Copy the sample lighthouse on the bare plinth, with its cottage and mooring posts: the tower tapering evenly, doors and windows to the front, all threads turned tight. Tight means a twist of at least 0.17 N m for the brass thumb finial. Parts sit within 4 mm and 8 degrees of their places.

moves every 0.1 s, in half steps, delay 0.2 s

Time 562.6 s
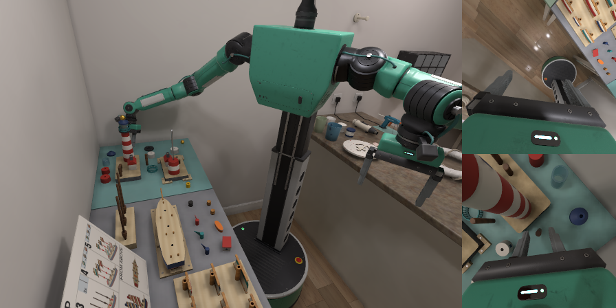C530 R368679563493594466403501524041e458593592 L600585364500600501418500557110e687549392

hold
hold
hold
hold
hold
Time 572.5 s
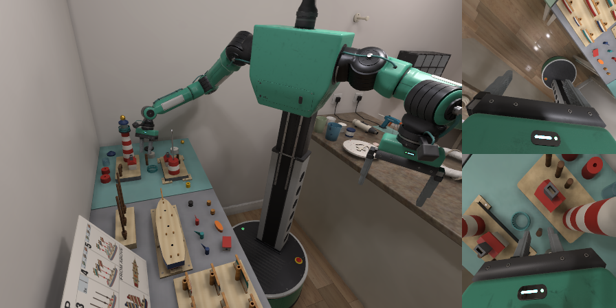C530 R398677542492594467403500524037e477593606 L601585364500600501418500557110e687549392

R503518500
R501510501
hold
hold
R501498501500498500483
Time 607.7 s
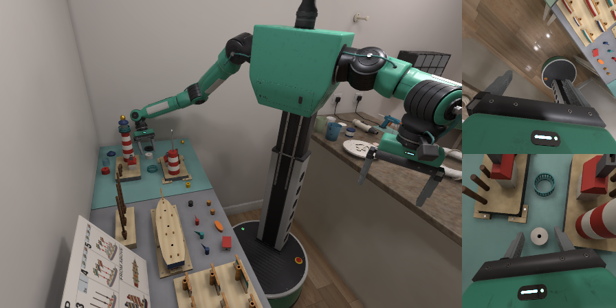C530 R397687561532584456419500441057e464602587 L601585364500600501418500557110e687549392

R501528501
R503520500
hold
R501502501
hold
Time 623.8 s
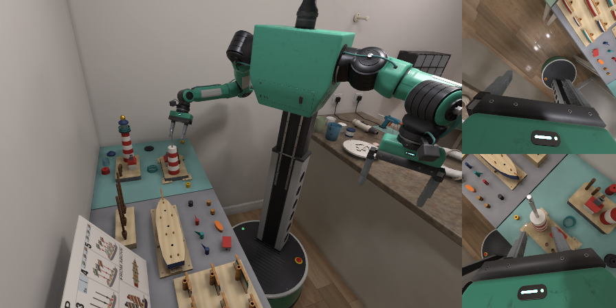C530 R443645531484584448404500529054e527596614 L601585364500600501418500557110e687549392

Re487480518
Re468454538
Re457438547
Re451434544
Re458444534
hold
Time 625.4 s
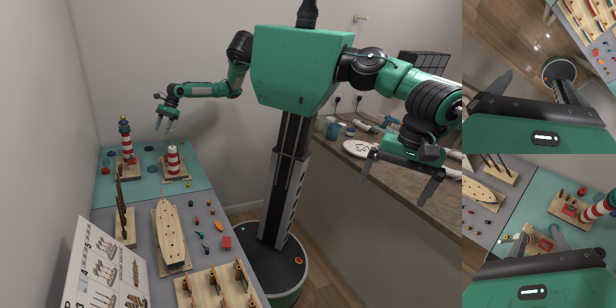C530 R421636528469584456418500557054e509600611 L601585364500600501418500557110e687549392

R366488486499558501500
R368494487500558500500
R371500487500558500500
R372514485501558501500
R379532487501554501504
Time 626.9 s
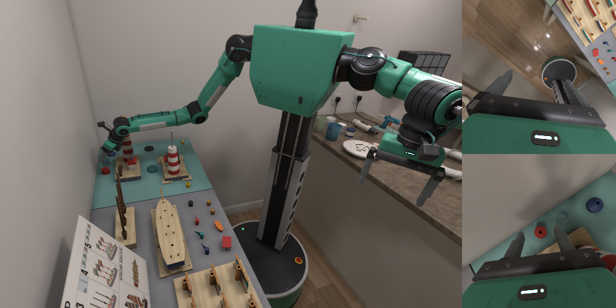C530 R353675519446584504507500600064e467618557 L601585364500600501418500557110e687549392

R499520501
hold
hold
hold
hold
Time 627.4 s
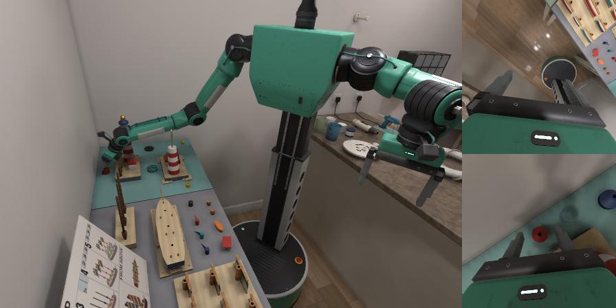C530 R351686519446584503506500600067e465618552 L601585364500600501418500557110e687549392

hold
R499506501501500501493
R496514502500500503487
R496526502
R496532502500500500497
R496528502
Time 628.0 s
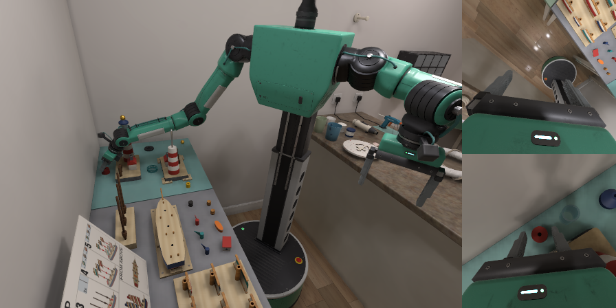C530 R351687519445584504506500600054e464618551 L601585364500600501418500557110e687549392

R499520501
R501510501
hold
hold
R502498504500500500481
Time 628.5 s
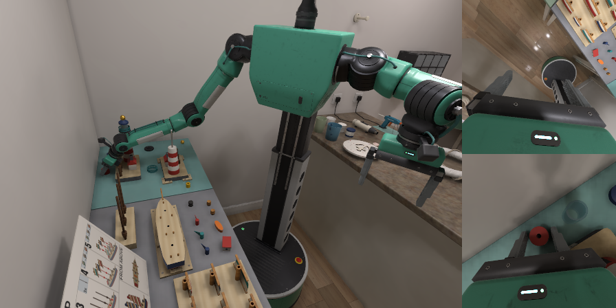C530 R350694519445584504506500600051e463618548 L601585364500600501418500557110e687549392

hold
hold
hold
hold
R501498501500500500504
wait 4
R501486501
R504468498499498501500
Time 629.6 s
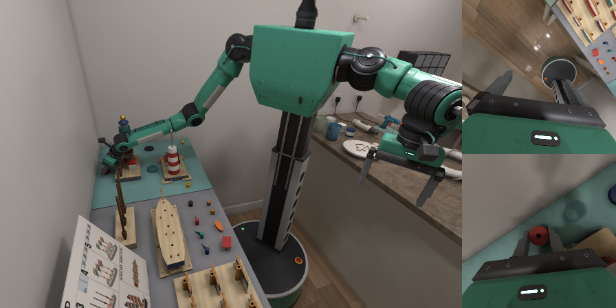C530 R350694519445584504506500600039e463618548 L601585364500600501418500557110e687549392

R514440497499492501500
R529420492500480500500
R554408482500462500500
R579404470500446500500
R596404463500436500500e530470618
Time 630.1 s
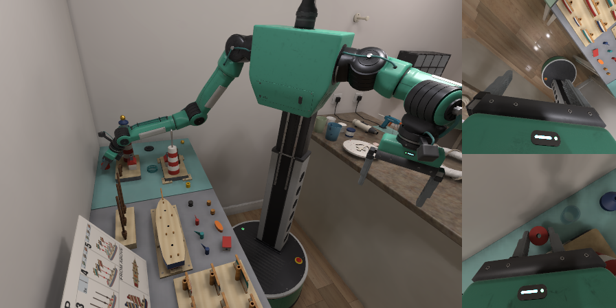C530 R353683518445583500500500600039e467619556 L601585364500600501418500557110e687549392

R602406460500432500500
R605410463499430499500
R608410466500428497500
R608412474500428497500
R610418484500428500500
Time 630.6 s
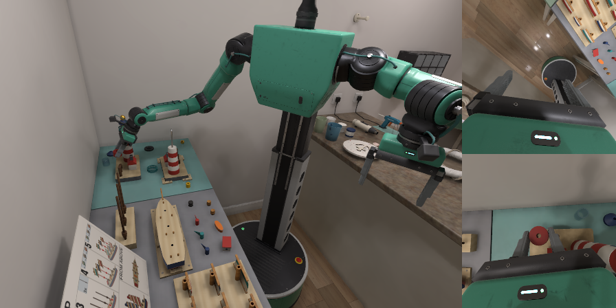C530 R377659509452583472448499585039e474611585 L601585364500600501418500557110e687549392

R612424500500426500500
R612428511499426499500e509424570
R611434521499426499500
R612440529500426500500
R612442535500428500500
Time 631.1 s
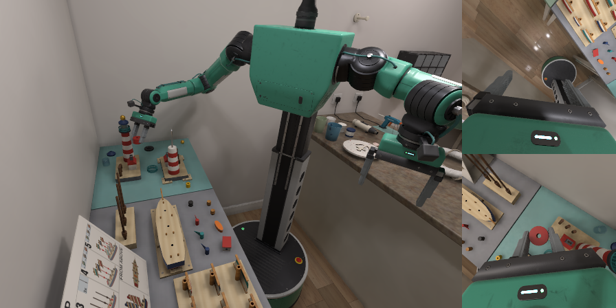C530 R405638507479584450407499537039e475590607 L601585364500600501418500557110e687549392

R611444539501430499500e530464536
R602450540501434499500e538496518
R589460536501440499500e537518504
R562482524499458499500e529526495
R535500516499476499500e520522494
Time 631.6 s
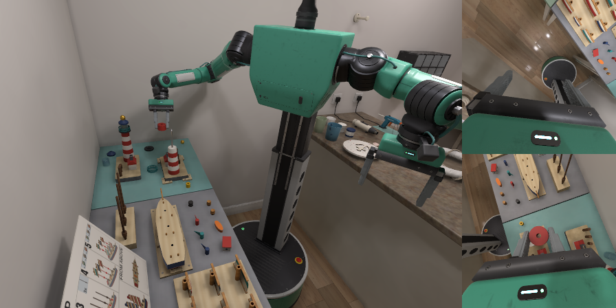C530 R433624516513584447403499476039e483580618 L601585364500600501418500557110e687549392

R514506508499488499500e508514494
R506502505500496500500
hold
hold
R499508501
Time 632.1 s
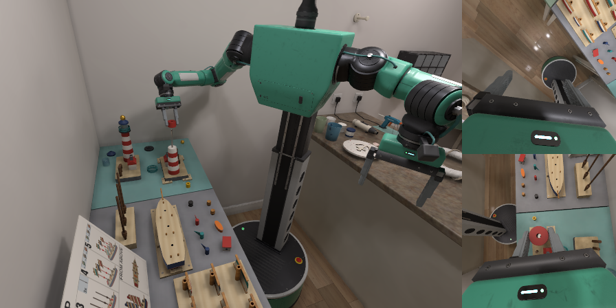C530 R442622519524584451410500456039e488584618 L601585364500600501418500557110e687549392

R496516502
R493518502501500499500
R496516502
R499516501500500500500
R501520501
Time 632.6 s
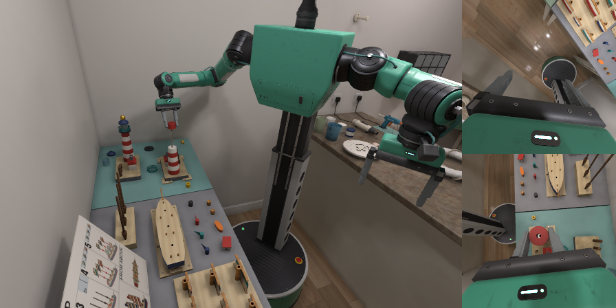C530 R441625520524584451410500456039e488585617 L601585364500600501418500557110e687549392

R503532503
R501548501
R500568503
R500580503
R500572503
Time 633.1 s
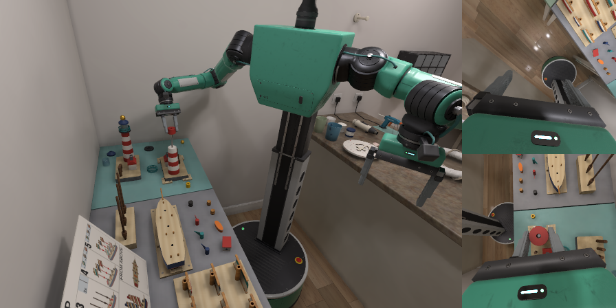C530 R441633519525584451410500456039e488587616 L601585364500600501418500557110e687549392

R501556501
R501536501
R501522501
hold
R500502503
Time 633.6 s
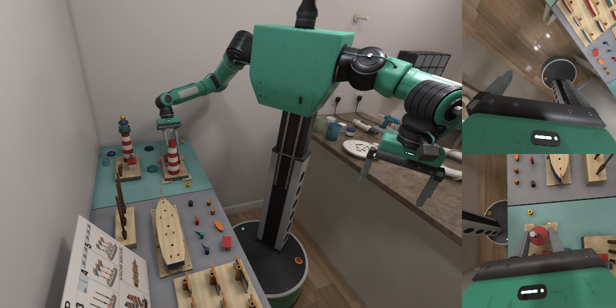C530 R441649519525584451410500456039e490591614 L601585364500600501418500557110e687549392

hold
hold
R501498501500500500512
hold
hold
hold
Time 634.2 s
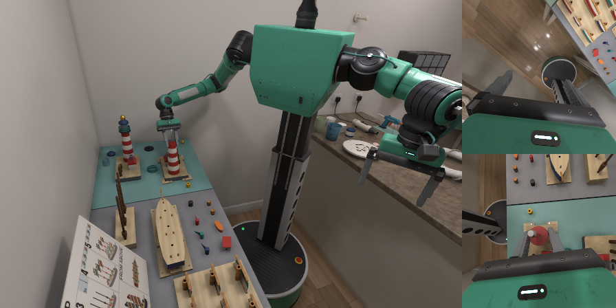C530 R441651519525584451410501456047e490592613 L601585364500600501418500557110e687549392

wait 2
R498492509
R494480519
R486462533
R477454549500502500503
R463470567503510503500
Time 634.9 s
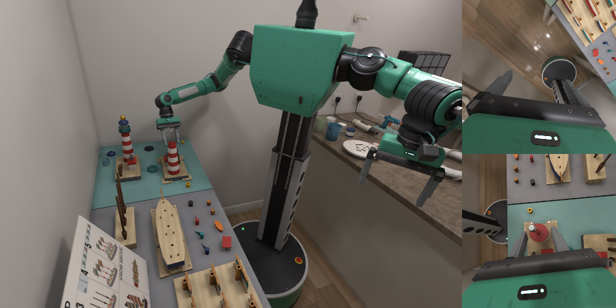C530 R440648522525584451410501456051e491591614 L601585364500600501418500557110e687549392

R448498580506520503506
R437532586510528504500
R430558591513536504505
R429568589513538504500
R427570591514540502505
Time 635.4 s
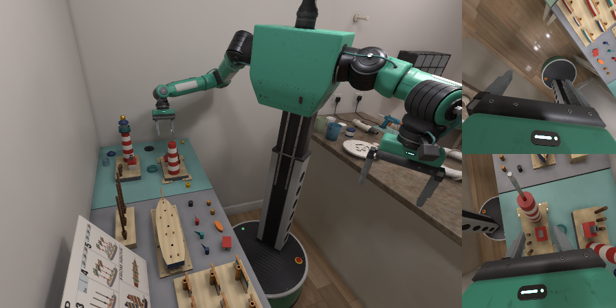C530 R427647540515587453405500470065e494586618 L601585364500600501418500557110e687549392

R429570592514540502500
R430570593514540502506
R430570593516538501500
R430570593517538499505
R430570591515538498500
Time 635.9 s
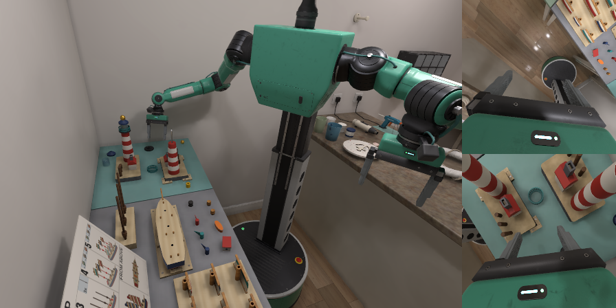C530 R408665564499592461400501505076e494590616 L601585364500600501418500557110e687549392

R433568588514538499503
R444566573513532498500
R457562556510526498500
R474550528506516500500
R488534510
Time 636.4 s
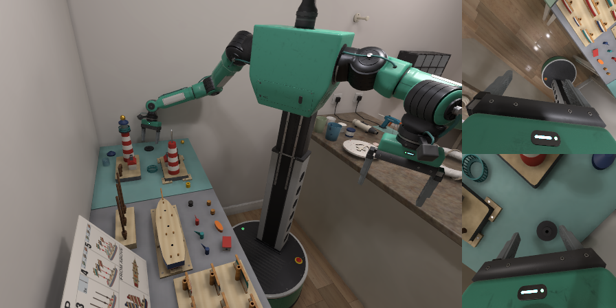C530 R391683585491596474407501536084e483595608 L601585364500600501418500557110e687549392

R496516502
hold
hold
hold
hold
hold
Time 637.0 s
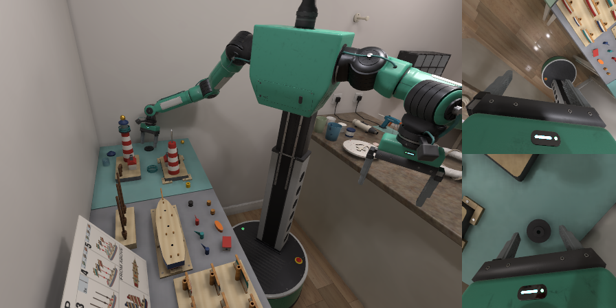C530 R388689587489596476408500540084e479598603 L601585364500600501418500557110e687549392

R501498499
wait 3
R503504500500500500497
R503510500
R501518499501502499492
R501524499501502499488
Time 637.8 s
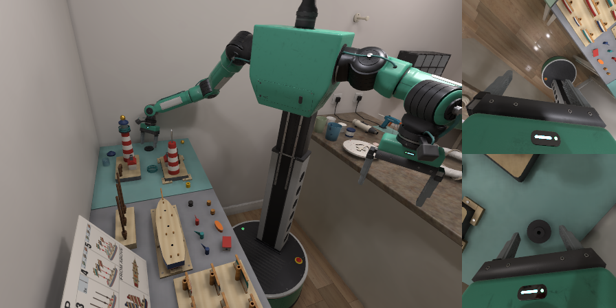C530 R388690587489596476408500540081e479598603 L601585364500600501418500557110e687549392

R500520500
R501514501
R501506501
hold
hold
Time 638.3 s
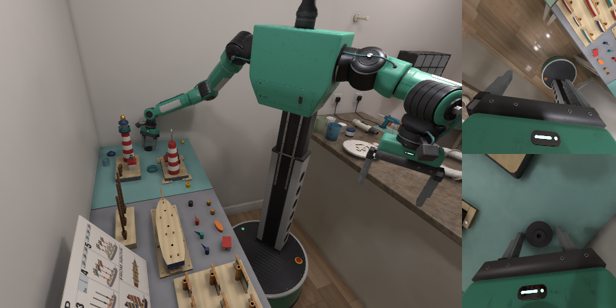C530 R388695586490597477409500541069e477600600 L601585364500600501418500557110e687549392

R501500501500500500481
hold
hold
hold
hold
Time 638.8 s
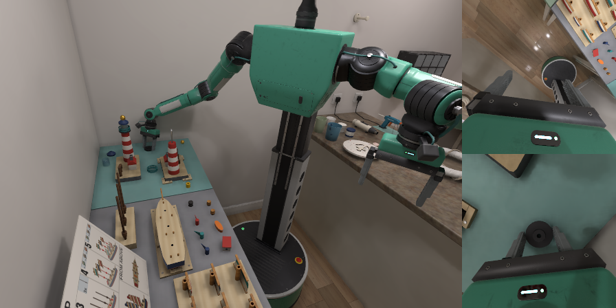C530 R388695587490597477409500541057e477600600 L601585364500600501418500557110e687549392

hold
R503488500500498500504
R504472498
R507448493499496501500
R516428482499492501500
R531414463500482500500
R544408443500474500500
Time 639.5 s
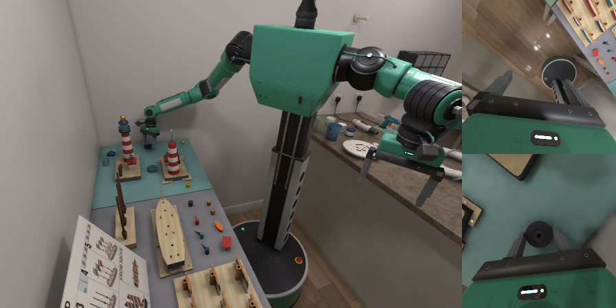C530 R389690586490597477408500539057e479598603 L601585364500600501418500557110e687549392

R555410431500468500500
R561412425499466499500
R562412424499466499500
R560412422499466499500
R560412422499464499500
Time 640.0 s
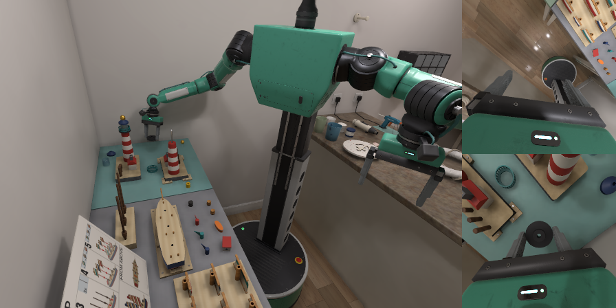C530 R400667571495597476402499518057e487588615 L601585364500600501418500557110e687549392

R562412424499464499500e509496505
R561414425499466499500e506504500
R562414424499466499500e493494502
R563416422499464499500e486506492
R565420421499462499500e480514484
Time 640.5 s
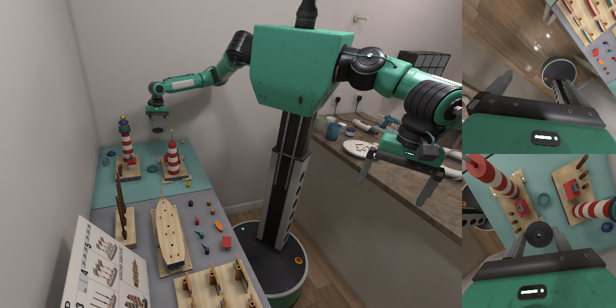C530 R416645552503597475401499487057e490584619 L601585364500600501418500557110e687549392

R566428417499460499500e463504485
R567436415499460499500
R563454422499464499500
R552470434499468499500
R535492456499478499500
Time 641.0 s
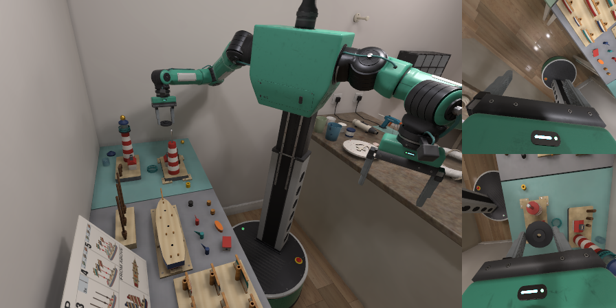C530 R433626531511597477411500455057e483583617 L601585364500600501418500557110e687549392

R520504475499488499500
R510506493
R503502500
R501500501
hold
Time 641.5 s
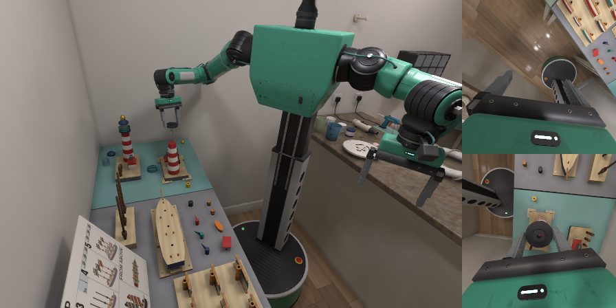C530 R441623520515597479419500441057e475581614 L601585364500600501418500557110e687549392

R500500500
R499506501
R496514502
R497518500
R499516501
